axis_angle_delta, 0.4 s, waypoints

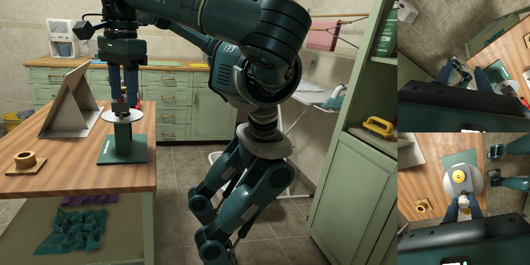R 476 -42 265, -1 0 -100, -100 -3 1, 25. L 421 318 315, 1 0 -100, 62 -79 1, 52. Base. Camera 353 859 469, -17 -90 -40, -99 16 6

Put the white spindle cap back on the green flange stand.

right position: 0.0 0.0 -2.6; rotation: -0.84 -0.54 0.05 0.3; gripper: 0.0
left position: 0.1 0.0 0.0; rotation: -0.13 0.41 -0.90 0.8
base: 0.0 0.0 0.0
